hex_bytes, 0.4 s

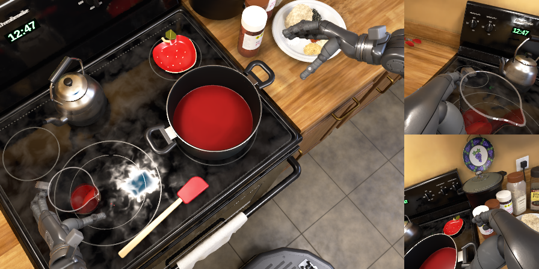R 223 776 492, -79 57 -21, -25 0 97, 96, tips 15 -12 123, 21 106 124, 4 107 125, -12 106 122, -28 104 102. L -302 926 173, 24 66 71, 93 7 -37, 96, tips 14 30 113, 22 -121 114, 4 -122 116, -12 -122 112, -29 -119 91. Camera 996, 0 94 35, 100 0 0

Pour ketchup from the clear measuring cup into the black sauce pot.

8008008008008008000008008008008008008008008008008008008008008008007BF7FE739800800800000800800800800800800800800800800800800800800800
